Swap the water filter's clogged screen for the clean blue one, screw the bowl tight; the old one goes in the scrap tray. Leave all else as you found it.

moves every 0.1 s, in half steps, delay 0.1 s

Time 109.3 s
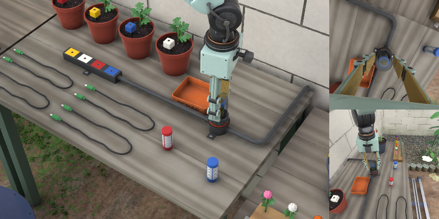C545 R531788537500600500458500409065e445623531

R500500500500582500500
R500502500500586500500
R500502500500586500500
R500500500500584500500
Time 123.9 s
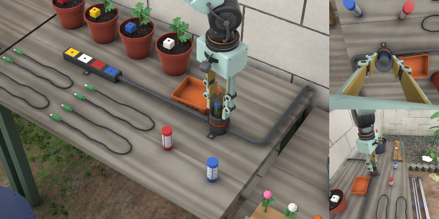C545 R532788537501600500428500569050e445623531

R497492497498414501500
R497492497498414501500
R497492497498412501500
R497492497498412501500
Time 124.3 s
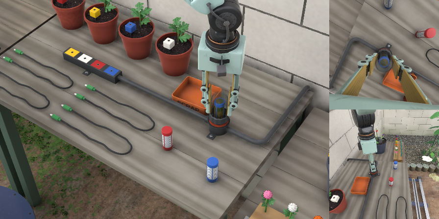C545 R531788537500600501401500514050e445623531

R497492497498414501500
R497492497498414501500
R498492496498414501500
R499492498500414500500
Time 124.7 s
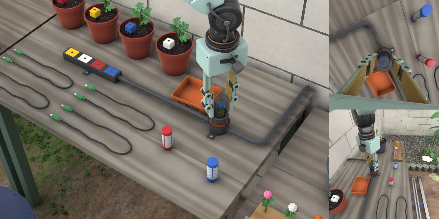C545 R531788537500600500412500453050e445623531

R500498500500414500500
R500500500500414500500
R500500500500434500500
R500500500500468500500
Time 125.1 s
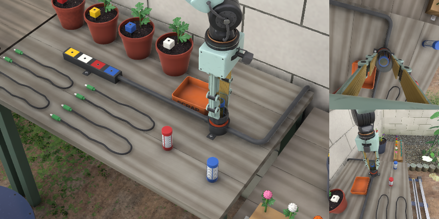C545 R531787537500600500455500410050e445622531

hold
hold
R500484500
R500464500
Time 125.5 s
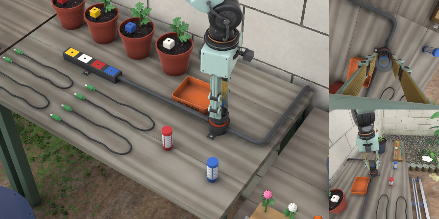C545 R531787537500600500462500407050e445622531

R500434500
R498418496
R483414481501502502500
R467424460501506502500
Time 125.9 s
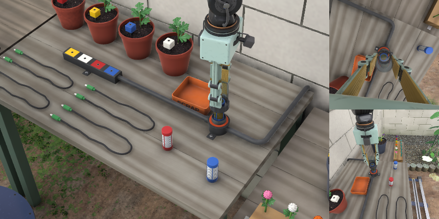C545 R531773536501600500462500407050e440615531

R447452436501508502500
R434484420501510502500
R431526419499510503500
R440554428499510503500
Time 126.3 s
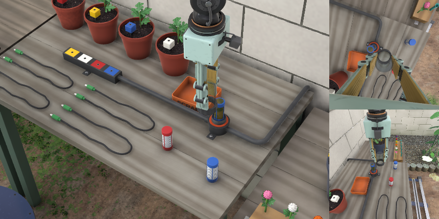C545 R519765523502600501456502410050e430603523

R459584453
R478604475497504503500
R492610492
R497600499
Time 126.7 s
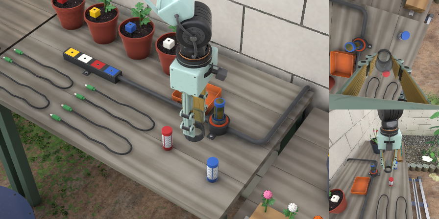C545 R512784514500600501452500412050e434607516

R501576502
R500556500
R500534500
R500522500
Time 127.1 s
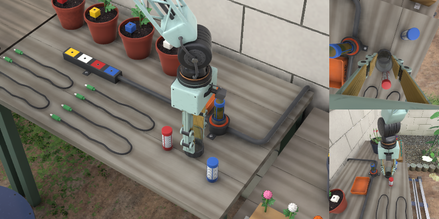C545 R511799514499600500452500412050e442618517

R500510500
hold
hold
R500504500500500500522
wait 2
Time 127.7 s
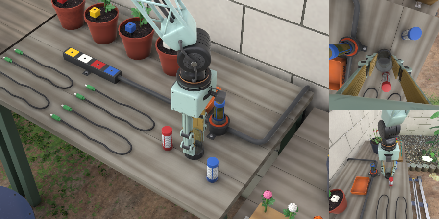C545 R512800514500600500452500412050e443620516

hold
hold
hold
R500490500
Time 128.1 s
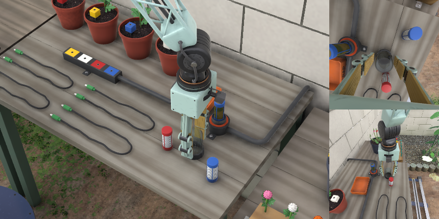C545 R512801514500600500452500412072e443620516

R500474500
R500448500
R500426500
R505408506500498500500
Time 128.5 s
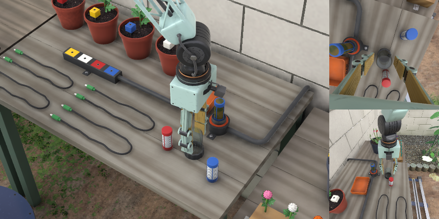C545 R511794514500600500452500412072e441616517

R515398519
R536412541501494502500
R555444565501492502500
R572480582499488503500
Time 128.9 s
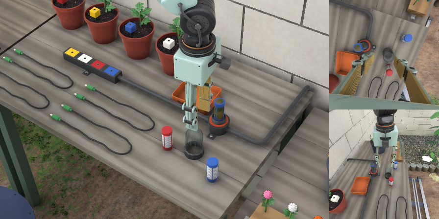C545 R516774519501600500455501411072e433606519

R576506591499488503500
R564532574500490500500
R538562546
R517572519503498497500
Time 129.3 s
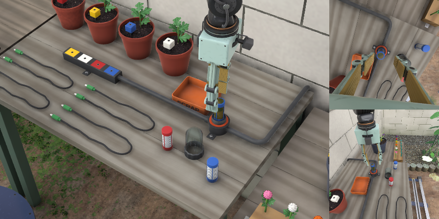C545 R530777536498600499462498408072e439615530

R505558506
R501536502
hold
hold
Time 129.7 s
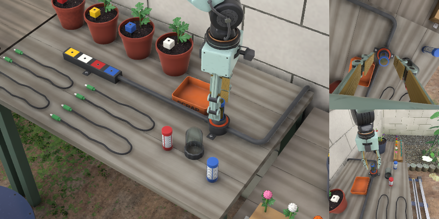C545 R531787537499600500462500407072e445622531

hold
R500502500500500500460
R500502500500500500460
R500500500500500500460
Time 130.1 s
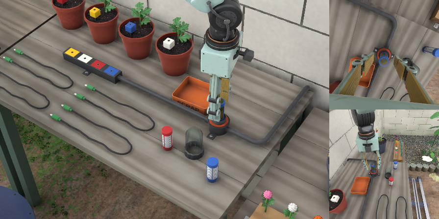C545 R531787537500600500462500407072e445622531

R500500500500500500460
hold
hold
hold
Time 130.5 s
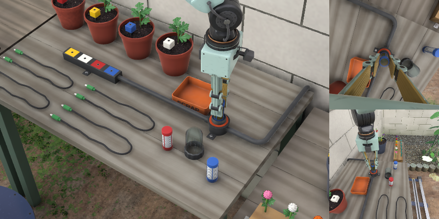C545 R531787537500600500462500407031e445623531

hold
R500496500500500500497
R500486500
R499472503
R492458517500496500500
R483452536500494500500
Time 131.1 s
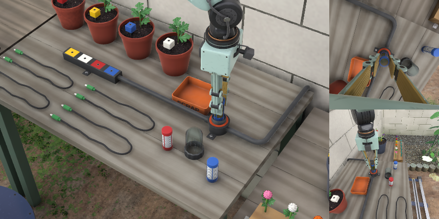C545 R531784537500600500462500407031e444621531

R469462564500492500500
R460480583500488500500
R455496595498486501500
R455504596499486503500
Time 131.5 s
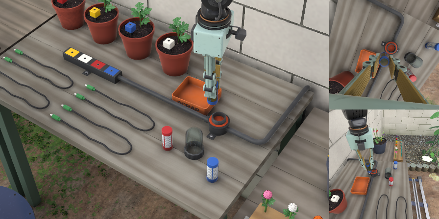C545 R525777549501600500468501405031e438613538

R458522593501488502500
R461542581501490502500
R475562553503492501500
R489572525
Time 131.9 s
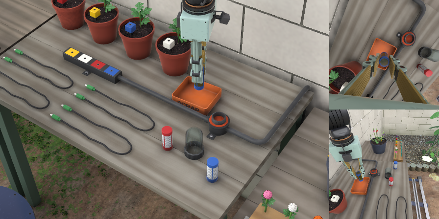C545 R516781568501600499476499403031e435613551

R495564504
R498548501
R499530498
R502518499
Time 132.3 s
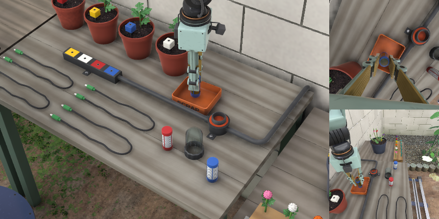C545 R515794571500600500478500402031e440620553

hold
R500504500
hold
hold
R500504500500500500537
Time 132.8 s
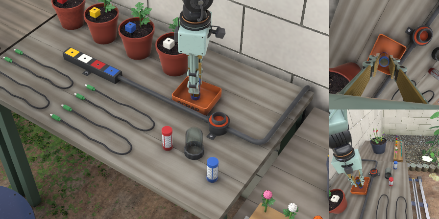C545 R515796571500600500478500402031e441622553

hold
hold
hold
hold
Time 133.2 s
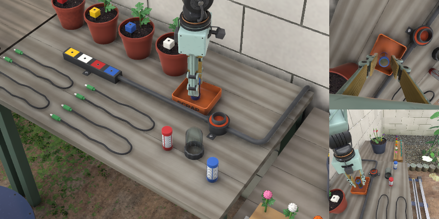C545 R515797571500600500478500402054e441622553

hold
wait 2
R500492500
R500478500
R501456497
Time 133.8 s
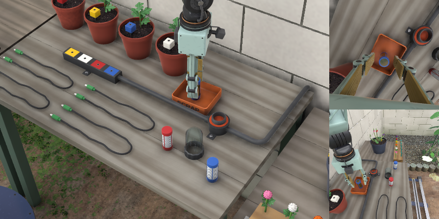C545 R515796571500600500478500402068e441621553

R502436490
R504436465500504500500
R508456429500510500500
R510480399501514502500
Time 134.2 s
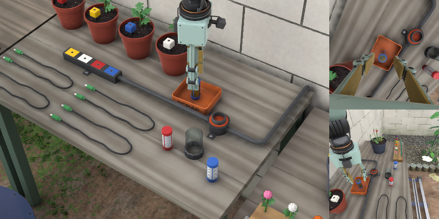C545 R515785568501600500477500403068e436614551

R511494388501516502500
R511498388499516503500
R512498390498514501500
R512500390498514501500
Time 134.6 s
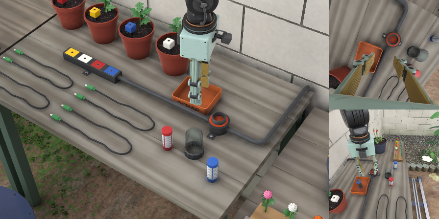C545 R517782546500600501467501406068e437612536

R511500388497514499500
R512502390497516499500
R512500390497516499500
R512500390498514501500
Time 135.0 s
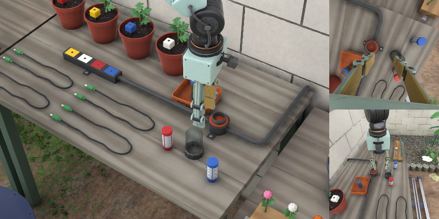C545 R520782523500600501457501410068e438613522

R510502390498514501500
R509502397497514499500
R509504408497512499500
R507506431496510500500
